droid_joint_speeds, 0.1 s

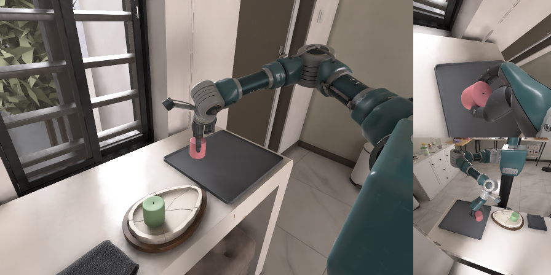R joints 105 34 -111 104 -115 91 -64, 576 -128 112, 1 0 -100, 71 -70 0, 47, tips 15 14 124, 24 76 126, 6 76 125, -10 43 56, -22 42 51. Torso joints 618. Base. Camera 109 356 514, 58 -65 -49, -72 -69 6

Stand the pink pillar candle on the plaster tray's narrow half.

[-0.06, -0.48, 0.15, 0.23, 0.19, 0.36, 0.61, 0.67, 0.000, 0.000, 0.000, 0.000, 0.000, 0.000, 0.000, 0.000, 0.000, 0.000, 0.000, 0.000, 0.000, 0.000, 0.000, -0.001, 0.000, 0.000, 0.00]
